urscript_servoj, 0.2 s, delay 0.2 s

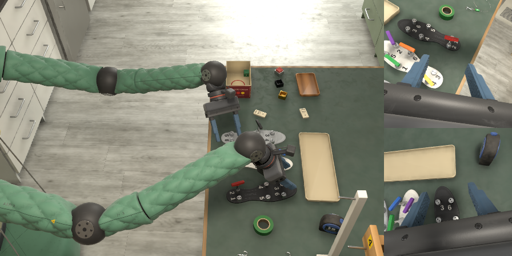R joints 72 17 -42 51 -143 71 18, 1185 -238 136, 62 2 -79, 3 -100 0, 68. L joints 63 8 -35 66 72 -81 140, 1015 -73 152, 17 -72 -67, -97 -23 0, 64. Torso joints 604. Camera 907 -962 1229, -1 65 -76, 100 -5 -5
servoj([1.2637, 0.2940, -0.7412, 0.8839, -2.5000, 1.2411, 0.3061]) # right
rq_move(98) # right
servoj([1.1081, 0.1429, -0.6162, 1.1604, 1.2531, -1.4051, 2.4483]) # left
rq_move(106) # left
set_torso([0.604])

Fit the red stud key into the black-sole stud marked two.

halt
